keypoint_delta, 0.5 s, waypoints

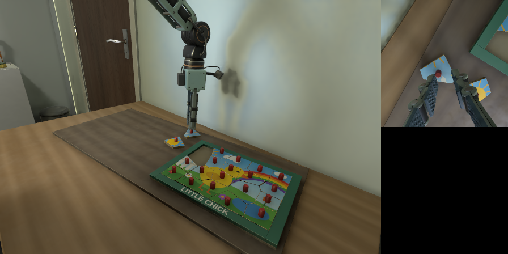R 14 273 661, 0 100 -1, 17 0 -99, 28. Base. Camera 1061, 2 41 91, 100 -4 0

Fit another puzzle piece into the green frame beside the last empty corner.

R501507511502499503496500502 B500500500
